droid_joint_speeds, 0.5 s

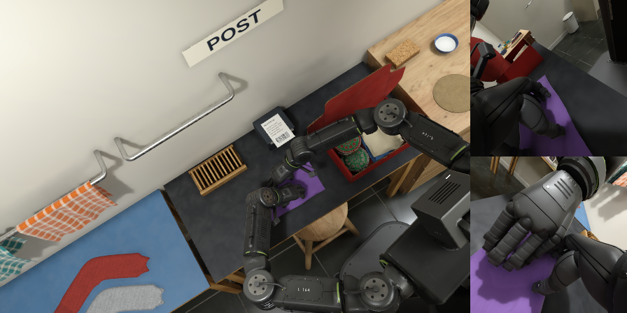R joints 82 5 -106 67 102 -34 -20, 540 123 17, 0 2 -100, 26 97 2, 59, tips 12 3 105, 18 75 106, 3 75 105, -11 76 102, -23 75 92. L joints 74 48 -93 92 116 -60 -75, 467 145 18, -1 -2 -100, 26 96 -2, 59, tips 12 -3 105, 18 -75 106, 3 -75 105, -11 -76 102, -22 -75 92. Torso joints 661. Base. Camera 138 340 1502, 38 -10 -92, -67 -72 -19

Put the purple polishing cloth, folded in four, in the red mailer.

[0.00, 0.00, 0.00, -0.01, 0.00, 0.00, -0.01, 0.26, 0.000, 0.000, 0.000, 0.000, 0.000, 0.000, 0.000, 0.000, 0.000, 0.000, 0.000, 0.000, 0.000, 0.000, 0.000, 0.00, 0.00, 0.00, 0.00, 0.00, 0.00, 0.00, 0.40, 0.002, -0.018, 0.000, 0.000, 0.009, 0.000, 0.000, 0.006, 0.000, 0.000, 0.013, 0.000, -0.001, 0.012, 0.002, 0.000, 0.000, 0.000, 0.000]
